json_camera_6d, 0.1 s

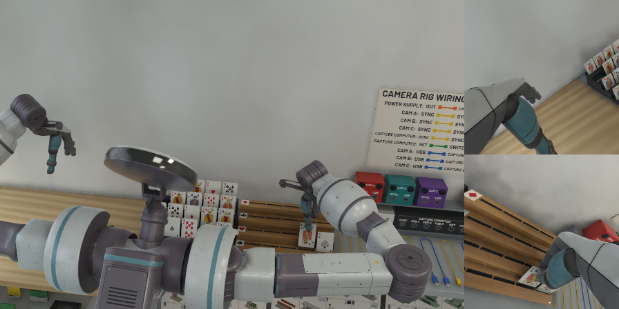R 276 254 1829, -1 96 26, 33 -24 91, 0, tips 21 51 153, 25 68 155, 9 54 87. L -593 19 1772, -4 90 44, -20 42 -89, 119, tips 21 14 152, 30 -130 154, 6 -130 154. Camera 1117, 4 -90 -44
{"right": {"position": [0.276, 0.254, 1.829], "rotation": [-0.945, -0.099, 0.311, 0.326, -0.244, 0.913], "gripper": 0.000, "thumb": [0.021, 0.051, 0.153], "index": [0.025, 0.068, 0.155], "middle": [0.009, 0.054, 0.087]}, "left": {"position": [-0.593, 0.019, 1.772], "rotation": [0.980, 0.119, -0.162, -0.198, 0.420, -0.885], "gripper": 0.119, "thumb": [0.021, 0.014, 0.152], "index": [0.030, -0.130, 0.154], "middle": [0.006, -0.130, 0.154]}}

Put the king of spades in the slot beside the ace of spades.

{"right": {"position": [0.276, 0.259, 1.829], "rotation": [-0.950, -0.085, 0.302, 0.313, -0.250, 0.916], "gripper": 0.000, "thumb": [0.022, 0.055, 0.152], "index": [0.026, 0.065, 0.154], "middle": [0.009, 0.054, 0.087]}, "left": {"position": [-0.593, 0.019, 1.772], "rotation": [0.980, 0.119, -0.162, -0.198, 0.420, -0.886], "gripper": 0.119, "thumb": [0.021, 0.014, 0.152], "index": [0.030, -0.130, 0.154], "middle": [0.006, -0.130, 0.154]}}
